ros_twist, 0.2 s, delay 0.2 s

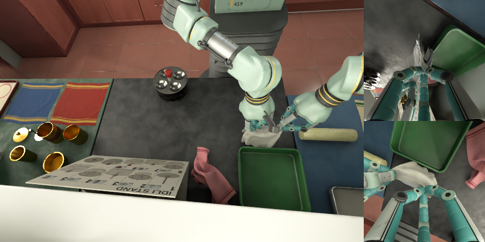R 613 5 159, 8 18 -98, -11 -98 -19, 0, tips 0 -8 148, 10 4 148, -5 1 145. L 617 96 159, 11 -34 -93, 57 79 -22, 3, tips 0 6 147, 6 -8 147, -10 -7 148. Base. Camera 894 -147 751, -43 -14 -89, -9 99 -12

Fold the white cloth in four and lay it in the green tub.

right_twist: {linear: {x: 0.154, y: 0.014, z: -0.061}, angular: {x: 0.00, y: -0.64, z: -0.01}}
right_gripper: {position: 0.023}
right_thumb: {thumb_x: 0.000, thumb_y: 0.000, thumb_z: 0.000}
right_index: {index_x: 0.000, index_y: 0.000, index_z: 0.000}
right_middle: {middle_x: 0.000, middle_y: 0.000, middle_z: 0.000}
left_twist: {linear: {x: 0.149, y: 0.015, z: -0.065}, angular: {x: 0.01, y: -0.62, z: 0.00}}
left_gripper: {position: 0.027}
left_thumb: {thumb_x: 0.000, thumb_y: 0.000, thumb_z: 0.000}
left_index: {index_x: 0.000, index_y: 0.000, index_z: 0.000}
left_middle: {middle_x: 0.000, middle_y: 0.000, middle_z: 0.000}
cmd_vel: {linear: {x: 0.000, y: 0.000}, angular: {z: 0.00}}
